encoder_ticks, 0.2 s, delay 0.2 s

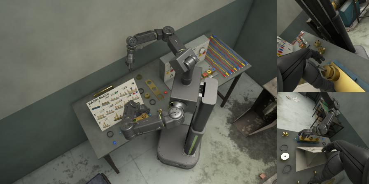R joints 91 59 -83 99 121 -75 -53, 483 -200 341, 0 0 -100, -2 100 0, 70, tips 12 -2 105, 20 80 105, 5 80 105, -8 34 56, -18 33 49. L joints 78 30 -116 101 115 -56 -93, 336 61 77, 0 1 -100, 85 53 1, 60, tips 12 -3 104, 20 -75 105, 5 -75 105, -8 -34 55, -18 -33 50. Torso joints 861. Base. Camera 57 791 1692, 20 -49 -85, -96 -26 -8
3083,2718,1108,3169,3420,1197,1444,70,12,-2,105,20,80,105,5,80,105,-8,34,56,-18,33,49,2937,2391,731,3194,3351,1411,990,60,12,-3,104,20,-75,105,5,-75,105,-8,-34,55,-18,-33,50,861,0,0,2048

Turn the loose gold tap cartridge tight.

3084,2719,1108,3171,3420,1197,1445,70,12,-3,104,20,80,105,5,81,105,-8,34,56,-18,33,49,2937,2389,712,3256,3286,1567,1218,60,13,-3,104,20,-75,105,5,-75,105,-8,-34,55,-17,-33,49,861,0,0,2048
